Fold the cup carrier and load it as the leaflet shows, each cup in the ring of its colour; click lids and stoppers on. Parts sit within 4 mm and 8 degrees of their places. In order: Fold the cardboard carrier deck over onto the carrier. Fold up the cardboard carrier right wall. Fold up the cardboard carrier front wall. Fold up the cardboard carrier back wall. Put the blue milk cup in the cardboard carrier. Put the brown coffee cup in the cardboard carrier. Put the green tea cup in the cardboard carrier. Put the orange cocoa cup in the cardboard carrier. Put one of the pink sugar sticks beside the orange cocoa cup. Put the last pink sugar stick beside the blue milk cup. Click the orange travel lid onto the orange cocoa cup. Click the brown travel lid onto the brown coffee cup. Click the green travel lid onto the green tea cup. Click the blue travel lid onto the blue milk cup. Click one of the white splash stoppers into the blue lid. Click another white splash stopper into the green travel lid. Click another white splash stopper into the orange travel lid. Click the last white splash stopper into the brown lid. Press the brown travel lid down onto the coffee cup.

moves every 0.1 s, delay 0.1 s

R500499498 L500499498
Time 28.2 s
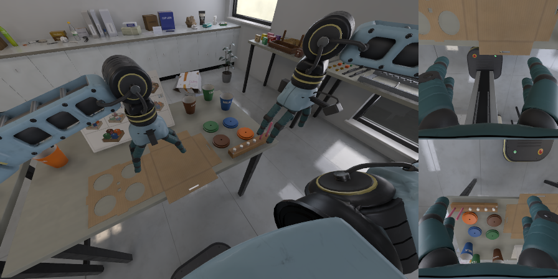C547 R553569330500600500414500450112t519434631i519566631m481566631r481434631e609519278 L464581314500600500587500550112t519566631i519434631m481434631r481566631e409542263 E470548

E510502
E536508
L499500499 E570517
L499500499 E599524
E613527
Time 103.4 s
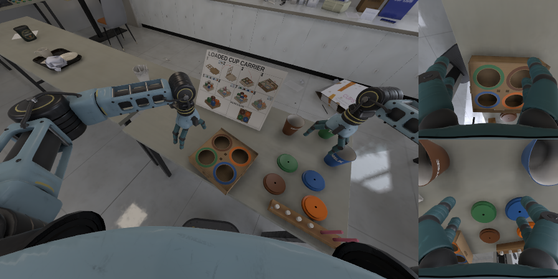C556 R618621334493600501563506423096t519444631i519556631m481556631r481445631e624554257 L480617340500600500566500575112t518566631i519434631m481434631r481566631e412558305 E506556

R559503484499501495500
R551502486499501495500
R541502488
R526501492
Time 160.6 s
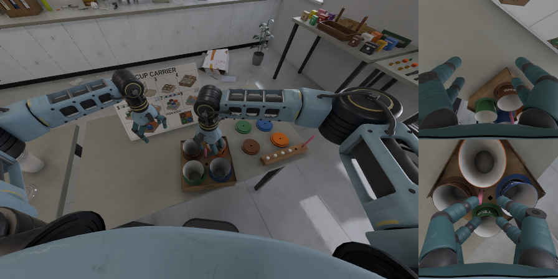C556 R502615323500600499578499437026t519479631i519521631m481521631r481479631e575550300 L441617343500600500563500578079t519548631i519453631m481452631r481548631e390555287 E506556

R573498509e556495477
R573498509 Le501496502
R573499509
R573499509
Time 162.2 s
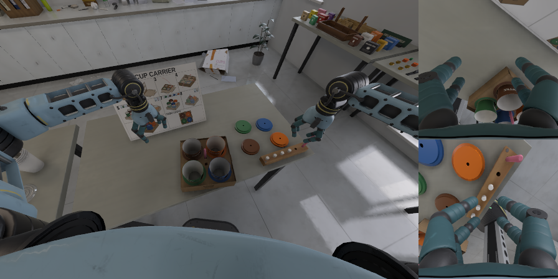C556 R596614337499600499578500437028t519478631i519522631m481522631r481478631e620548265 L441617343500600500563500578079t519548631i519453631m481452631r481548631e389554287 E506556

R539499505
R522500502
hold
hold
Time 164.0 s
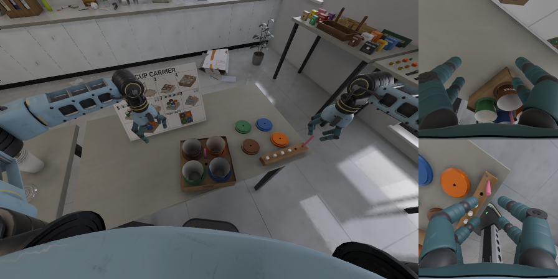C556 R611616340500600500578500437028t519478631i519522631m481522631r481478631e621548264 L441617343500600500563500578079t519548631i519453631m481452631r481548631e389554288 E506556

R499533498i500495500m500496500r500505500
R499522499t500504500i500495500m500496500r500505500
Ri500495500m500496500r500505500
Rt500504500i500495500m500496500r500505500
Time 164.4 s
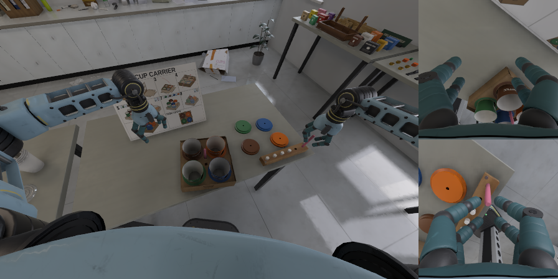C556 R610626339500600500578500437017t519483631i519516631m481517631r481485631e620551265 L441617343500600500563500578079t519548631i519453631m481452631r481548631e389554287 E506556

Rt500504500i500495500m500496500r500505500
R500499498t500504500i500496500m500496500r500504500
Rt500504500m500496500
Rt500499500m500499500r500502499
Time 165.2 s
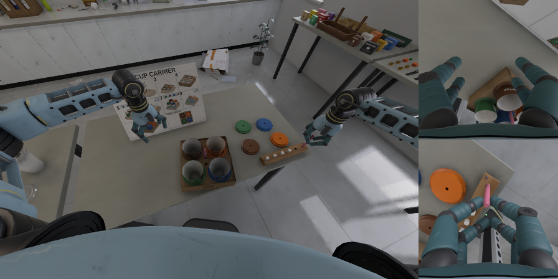C556 R611626339500600500578500437005t519488630i519509630m481508629r481495629e620551265 L441617343500600500563500578079t519548631i519453631m481452631r481548631e389554287 E506556

R499488499i500490496
R500480499
R500474499
R490473497
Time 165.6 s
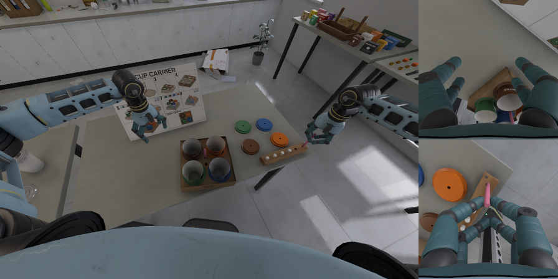C556 R611622339500600500578500437004t519488630i519509630m481508629r481496628e621551265 L441617343500600500563500578079t519548631i519453631m481452631r481548631e389554287 E506556

R474476494
R456479490
R442480487e499492505
R435480486e495491508
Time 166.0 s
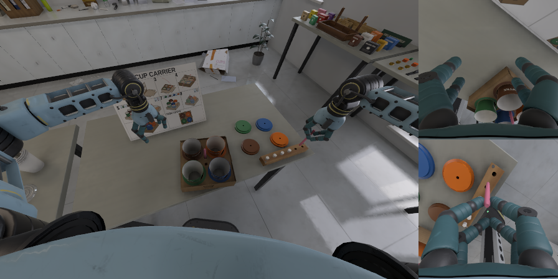C556 R602615337500600500578500437004t519488630i519509630m481508629r481496628e621548264 L441617343500600500563500578079t519548631i519453631m481452631r481548631e389554287 E506556

R432480485
R431480484
R430480484
R430481484
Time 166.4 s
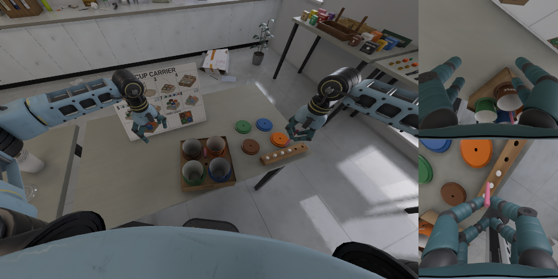C556 R580608333501600501578500437004t519488630i519509630m481508629r481496628e620546266 L441617343500600500563500578079t519548631i519453631m481452631r481548631e389554288 E506556

R430483484
R430484484e477492531
R430486484e474490532
R429487484
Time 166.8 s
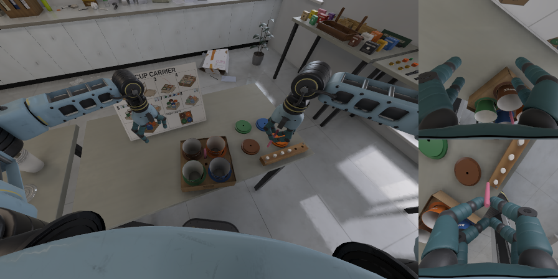C556 R557602328501600500578500437004t519488630i519509630m481508629r481496628e614544275 L441617343500600500563500578079t519548631i519453631m481452631r481548631e389554287 E506556

R429489484
R429490484
R429492484
R429494484
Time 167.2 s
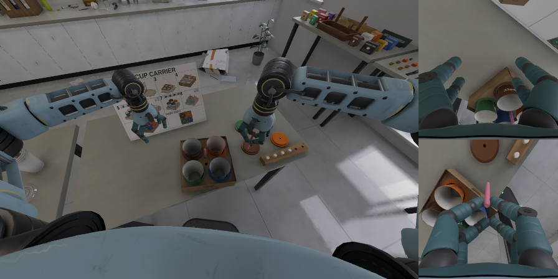C556 R533599323501600500578499437004t519488630i519509630m481508629r481496628e603541286 L441617343500600500563500578079t519548631i519453631m481452631r481548631e389553287 E506556

R429495484
R430497483
R431499484
R439504485e447499516
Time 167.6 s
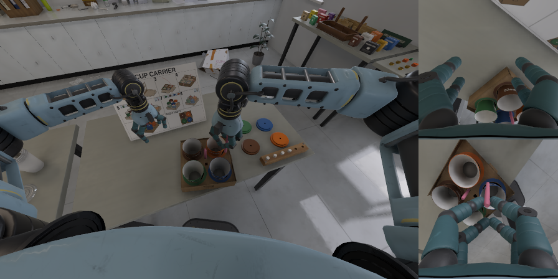C556 R510597317501600500578499437004t519488630i519509630m481508629r481496628e586539296 L441617343500600500563500578079t519548631i519453631m481452631r481548631e389553287 E506556

R452510488
R469513492
hold
R495504498
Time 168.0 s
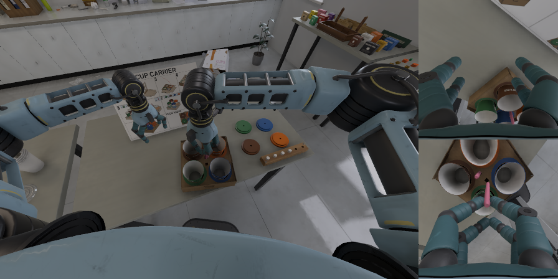C556 R495600314501600500578499437004t519488630i519509630m481508629r481496628e571540301 L441617343500600500563500578079t519548631i519453631m481452631r481548631e390554287 E506556

hold
hold
hold
hold
hold
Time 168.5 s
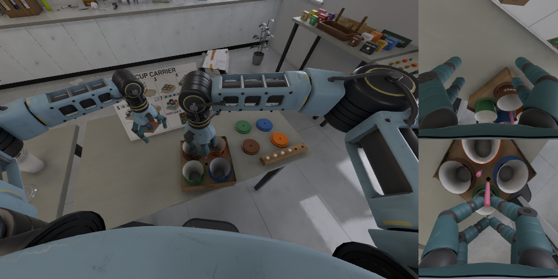C556 R494601314500600500578500437004t519488630i519509630m481508629r481496628e569540301 L441617343500600500563500578079t519548631i519453631m481452631r481548631e389554287 E506556

R502500499
R503500499
R503500499
hold
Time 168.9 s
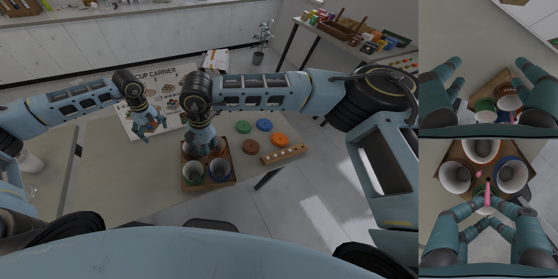C556 R494601314500600500578500437004t519488630i519509630m481508629r481496628e569540301 L441617343500600500563500578079t519548631i519453631m481452631r481548631e389554287 E506556

hold
hold
R501510499499500501500
R501521499499500502500
R501530498
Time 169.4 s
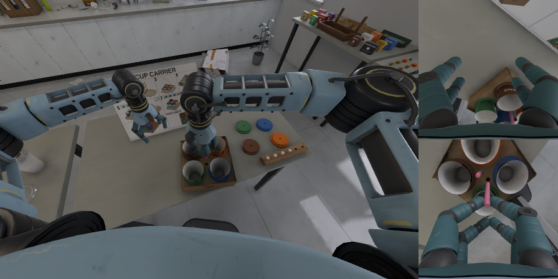C556 R494603314500600499578500437004t519488630i519509630m481508629r481496628e570541301 L441617343500600500563500578079t519548631i519453631m481452631r481548631e389554287 E506556

R502533499
R501534498
R501533499
R501533498
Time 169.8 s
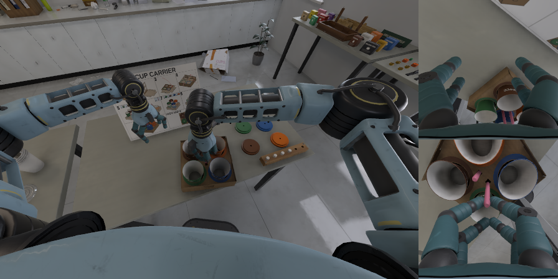C556 R494614314499600499578500437004t519488630i519509630m481508629r481496628e570546301 L441617343500600500563500578079t519548631i519453631m481452631r481548631e389554287 E506556

R501532498
R501528499
R501523499
R501514499
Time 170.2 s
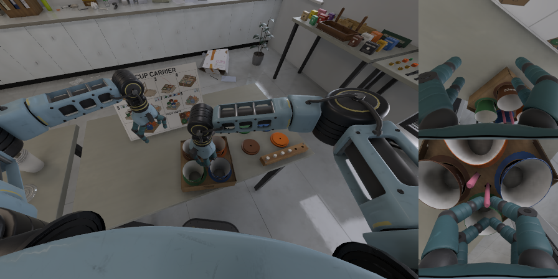C556 R494624314499600499578500437004t519488630i519509630m481508629r481496628e569551301 L441617343500600500563500578079t519548631i519453631m481452631r481548631e389554287 E506556

hold
hold
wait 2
Rt500503499i500495498m500496499r500504499
Rt500501500i500501500m500501500r500501500
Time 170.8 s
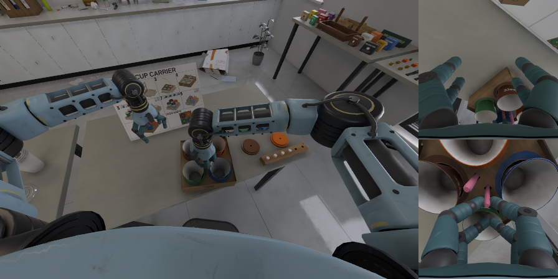C556 R494627314499600499578501437004t519488630i519509630m481508629r481496628e568553301 L441617343500600500563500578079t519548631i519453631m481452631r481548631e389554287 E506556

Rt500498500i500502500m500502500r500498500
Rt500496500i500504500m500504500r500496500
Rt500492500i500508500m500506501r500490501
Ri500508500m500507501r500489501
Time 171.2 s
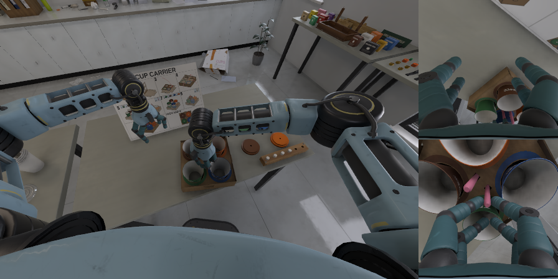C556 R494627314499600499578501437011t519485630i519512631m481511629r481493629e568553301 L441617343500600500563500578079t519548631i519453631m481452631r481548631e389554287 E506556

Rt500497500m500507501r500490501
Rm500505501r500493501
R501493499t500500501
R501481499m500502501
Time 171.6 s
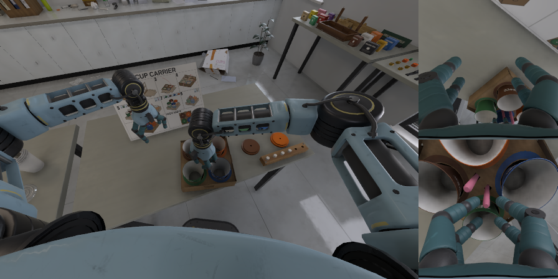C556 R494627314499600499578501437023t519481630i519519631m481518630r481482630e568553301 L441617343500600500563500578079t519548631i519453631m481452631r481548631e389554287 E506556

R504471500
R510467501
R522473503t500488500i500512500m500512500r500487500
R538486506500500499500t500476500i500524501m500524500r500476501
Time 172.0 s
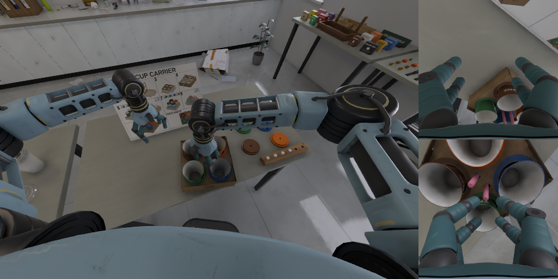C556 R496618314498600499578501437024t519480631i519520631m481520631r481481631e570549301 L441617343500600500563500578079t519548631i519453631m481452631r481548631e389554287 E506556

R550498509t500470499i500531500m500531499r500469500
R556506510m500523500
R554508510501500499500t500489499
R548507508m500506500
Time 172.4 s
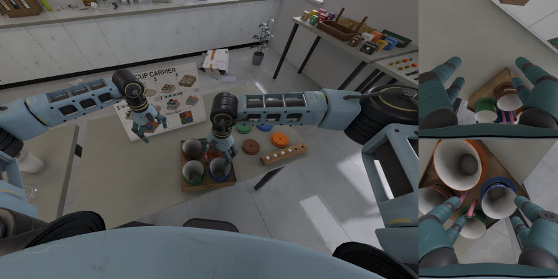C556 R511617317499600499578501437083t519450631i519549631m481548631r481451631e582547298 L441617343500600500563500578079t519548631i519453631m481452631r481548631e389554287 E506556

R536505506
R521503503500500499500
hold
R502500499
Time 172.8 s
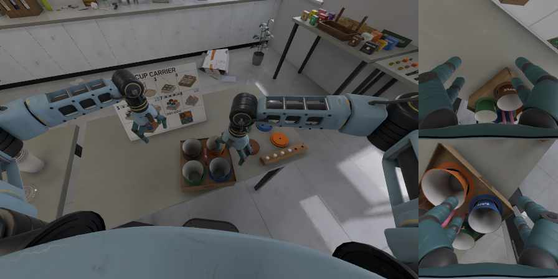C556 R522619320499600500578501437088t519448631i519552631m481552631r481448631e592548294 L441617343500600500563500578079t519548631i519453631m481452631r481548631e389554287 E506556

hold
hold
hold
hold
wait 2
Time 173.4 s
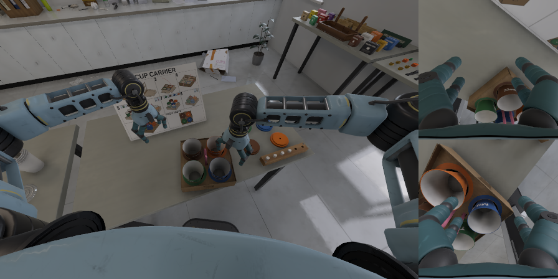C556 R522619320500600500578500437088t519448631i519552631m481552631r481448631e593548294 L441617343500600500563500578079t519548631i519453631m481452631r481548631e389554287 E506556

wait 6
B503499500
B513498502
B527495503
B538493505
B543492505
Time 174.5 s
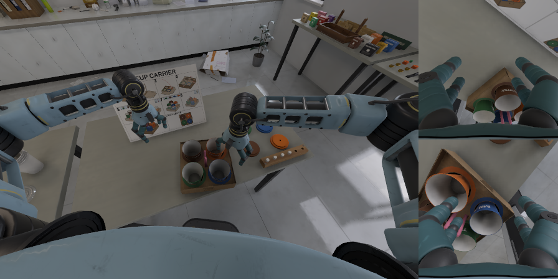C555 R523618321500600501578500437088t519448631i519552631m481552631r481448631e593548296 L441617345500600501563499578079t519548631i519453631m481452631r481548631e390554290 E506556

B541493505
B533495504
B520497503
hold
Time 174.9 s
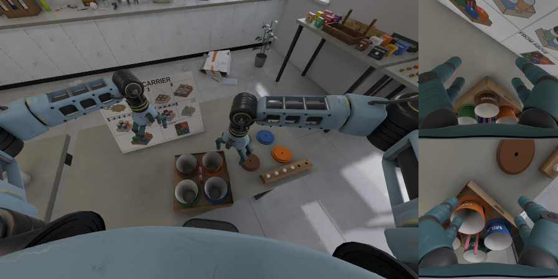C556 R522619319500600499578500437088t519448631i519552631m481552631r481448631e592547292 L441618343500600499563501578079t519548631i519453631m481452631r481548631e388553285 E506556

hold
hold
hold
hold
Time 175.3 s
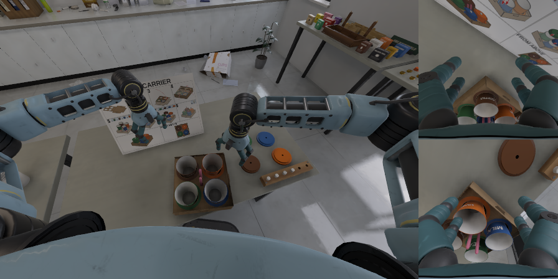C556 R522618320500600500578500437088t519448631i519552631m481552631r481448631e593548294 L441617343500600500563499578079t519548631i519453631m481452631r481548631e389553288 E506556

hold
hold
hold
R517500501500497500500
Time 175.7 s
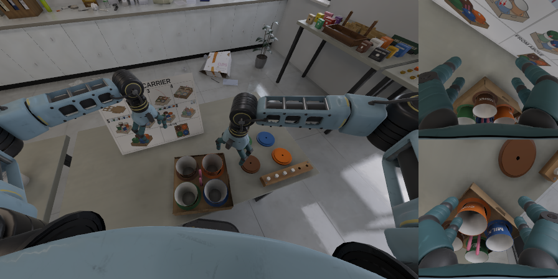C556 R522619320500600500578500437088t519448631i519552631m481552631r481448631e593548293 L441617343500600500563500578079t519548631i519453631m481452631r481548631e389554287 E506556

R535501506500493500500
R554502510500489500500
R564503511500487500500
R568504512500486500500
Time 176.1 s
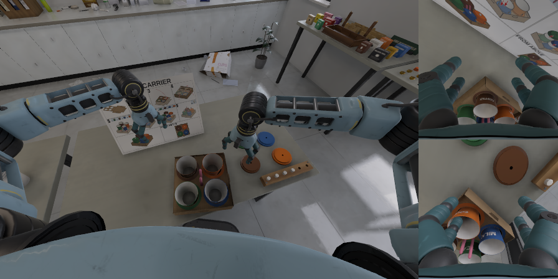C556 R531619322500600500581500442088t519448631i519552631m481552631r481448631e599548290 L441617343500600500563500578079t519548631i519453631m481452631r481548631e389554287 E506556

R569505512500486500500
R569507512500486500500
R569509512501486499500
R568512512501486499500e521501473
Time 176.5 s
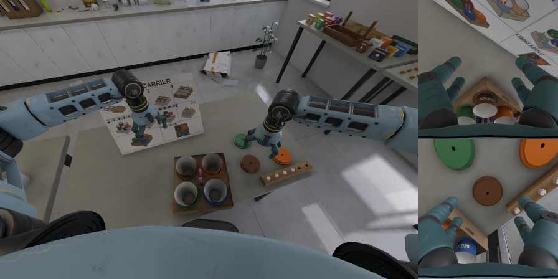C556 R553621326499600500590501456088t519448631i519552631m481552631r481448631e611548279 L441617343500600500563500578079t519548631i519453631m481452631r481548631e389554287 E506556

R567515512501486499500e517501476
R565518512500486499500
R560521511500487499500
R546525508500489499500
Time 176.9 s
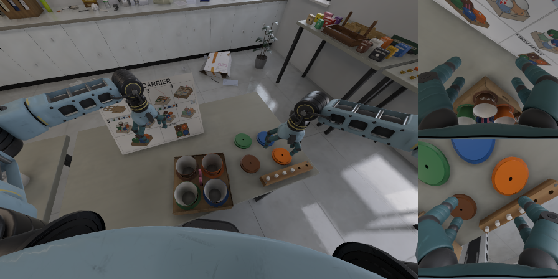C556 R575625331499600500596501471088t519448631i519552631m481552631r481448631e618548270 L441617343500600500563500578079t519548631i519453631m481452631r481548631e389553287 E506556

R530527505501491500500
R515520502
R506511500
R501503499
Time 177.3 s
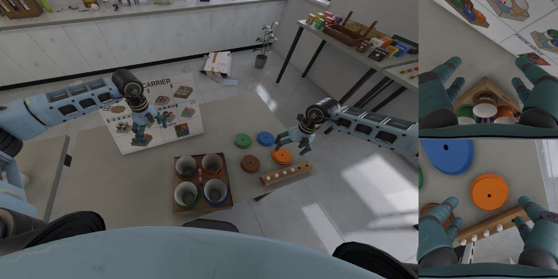C556 R588634333499600500598501482088t519448631i519552631m481552631r481448631e619551268 L441617343500600500563500578079t519548631i519453631m481452631r481548631e389553287 E506556

R500500499500500499500
hold
hold
R499500499
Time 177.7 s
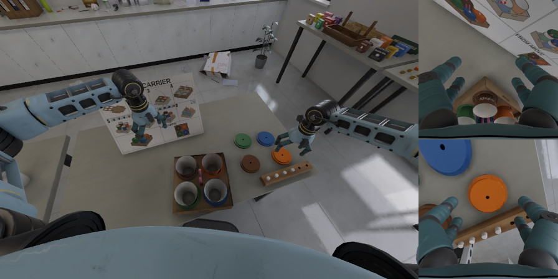C556 R589635333500600500598500482088t519448631i519552631m481552631r481448631e619552268 L441617343500600500563500578079t519548631i519453631m481452631r481548631e389553287 E506556

R499506498
R499517498
R499527498
R499533498
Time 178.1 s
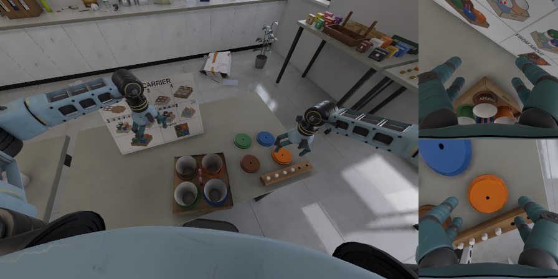C556 R588637333500600500598500482088t519448631i519552631m481552631r481448631e618552269 L441617343500600500563500578079t519548631i519453631m481452631r481548631e389553287 E506556

R499532498
R499528498
R500520499
hold
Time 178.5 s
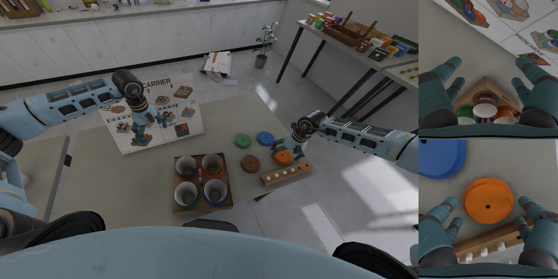C556 R588647333500600500598500482088t519448631i519552631m481552631r481448631e616556271 L441617343500600500563500578079t519548631i519453631m481452631r481548631e389553287 E506556

R500504499
hold
Rt500513500i500488500m500489499r500513500
hold
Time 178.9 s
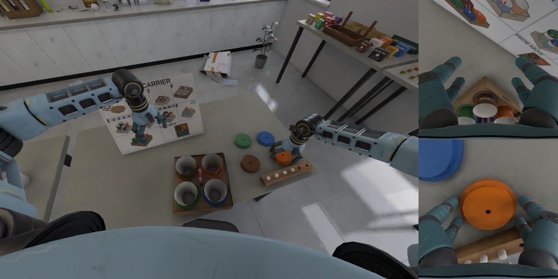C556 R588650333500600500598500482088t519448631i519552631m481552631r481448631e616558272 L441617343500600500563500578079t519548631i519453631m481452631r481548631e389553287 E506556

Rt500512500i500488500m500489500r500512500
Rt500501500i500497500m500498500r500501500
Rt500506500i500490500m500491500r500509500
Rt500508500i500487500m500488500r500512500
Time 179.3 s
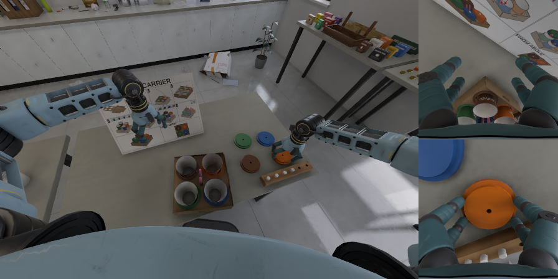C556 R588650333500600500598500482071t519458631i519544631m481544631r481457631e616558272 L441617344500600500563500578079t519548631i519453631m481452631r481548631e389553288 E506556

Rt500509500i500486500m500487500r500513500
Rt500509499i500486499m500487499r500513499
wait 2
R500492499
R499482499
R493470498500502500500
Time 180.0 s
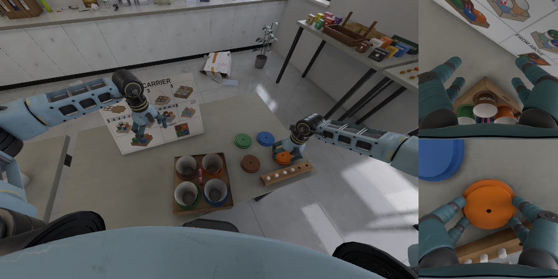C556 R588649333500600500598500482066t519460630i519542631m481541631r481460631e616557272 L441617344500600500563500578079t519548631i519453631m481452631r481548631e389553288 E506556

R483464495500503500500e504484497
R468464491500506500500
R454467488500508500500
R445471486500510500500
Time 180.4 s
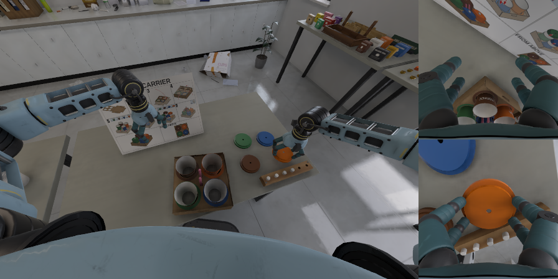C556 R583639332500600500598500479066t519460630i519542631m481541631r481460631e617553270 L441617343500600500563500578079t519548631i519453631m481452631r481548631e389553287 E506556

R441474485500510500500
R440476484500510501500
R439477484499510501500
R440477484499510501500e480493525
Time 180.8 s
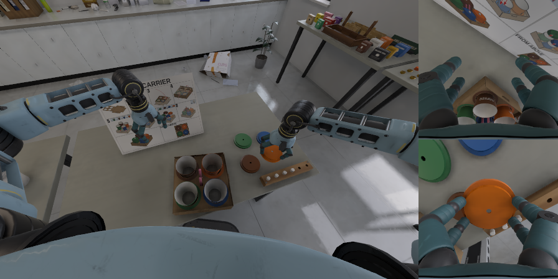C556 R565630327501600501595500468066t519460630i519542631m481541631r481460631e615551274 L441617343500600500563500578079t519548631i519453631m481452631r481548631e389553287 E506556

R440477484499510500500e477492527
R439477484500510500500e472492529
R439477484500510500500e470492529
R439477484500510501500
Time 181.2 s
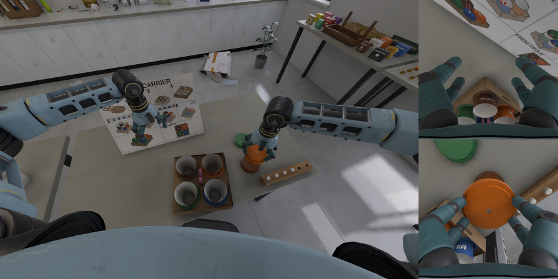C556 R545623322501600500590500457066t519460630i519542631m481541631r481460631e608548283 L441617343500600500563500578079t519548631i519453631m481452631r481548631e389553287 E506556

R440477483500510501500
R440477484500510501500
R440478484500510501500
R441480484500510501500
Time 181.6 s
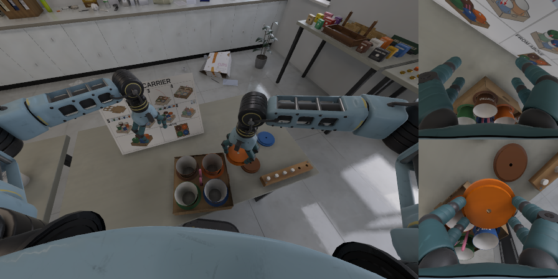C556 R525615317501600501585500447066t519460630i519542631m481541631r481460631e596546292 L441617343500600500563500578079t519548631i519453631m481452631r481548631e389554287 E506556

R444483485500510501500
R454493487500508500500
R466501490500506500500
R481506493
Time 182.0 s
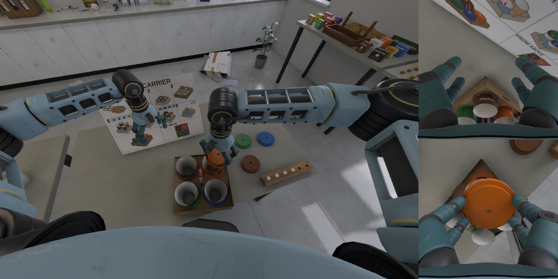C556 R506609312501600501578500438066t519460630i519542631m481541631r481460631e581544299 L441617343500600500563500578079t519548631i519453631m481452631r481548631e389553287 E506556

R492504496500502501500
hold
hold
hold
